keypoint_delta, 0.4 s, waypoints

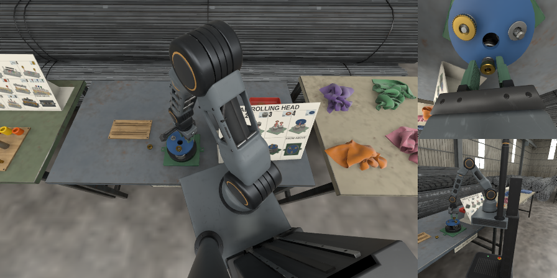R -101 683 367, 0 100 0, -72 0 70, 34. Base. Head -20 63. Camera 800, 0 89 46, 100 0 0

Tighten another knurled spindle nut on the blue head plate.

R501500499479501530520500472 B500500500 E500499
